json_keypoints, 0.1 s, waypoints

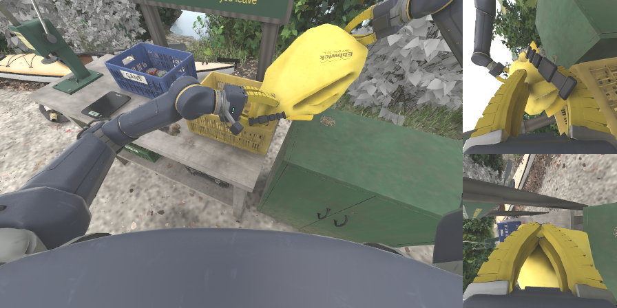R 787 -394 1238, 64 45 -63, -39 -52 -76, 0. L 474 -103 1155, 22 -93 -31, -16 28 -95, 44. Camera 91 2 1473, 56 2 -83, 3 -100 0
{"right": {"points": [710.4, -447.1, 1314.0, 790.6, -388.5, 1246.0, 782.7, -398.8, 1230.8]}, "left": {"points": [447.4, 8.1, 1191.4, 469.1, -94.2, 1124.3, 479.2, -111.8, 1185.0]}}

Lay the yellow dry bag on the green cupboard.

{"right": {"points": [675.8, -515.1, 1306.0, 757.0, -459.0, 1237.0, 748.8, -469.2, 1221.9]}, "left": {"points": [437.7, -62.4, 1175.1, 455.0, -167.0, 1112.3, 462.4, -182.7, 1165.2]}}
